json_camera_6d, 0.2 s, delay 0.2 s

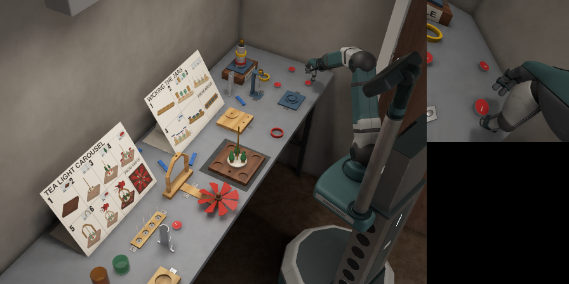R 489 -333 2365, -3 60 80, -13 -80 59, 51, tips 15 14 124, 24 80 125, 6 80 126. Base. Camera 1477, 1 -72 -70
{"arm": {"position": [0.489, -0.333, 2.365], "rotation": [-0.991, 0.083, -0.104, -0.129, -0.796, 0.591], "gripper": 0.051, "thumb": [0.015, 0.014, 0.124], "index": [0.024, 0.080, 0.125], "middle": [0.006, 0.080, 0.126]}, "base": [0.000, 0.000, 0.000]}

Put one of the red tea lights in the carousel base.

{"arm": {"position": [0.492, -0.333, 2.371], "rotation": [-0.992, 0.084, -0.099, -0.126, -0.793, 0.596], "gripper": 0.051, "thumb": [0.015, 0.014, 0.124], "index": [0.024, 0.080, 0.125], "middle": [0.006, 0.080, 0.125]}, "base": [0.000, 0.000, 0.000]}
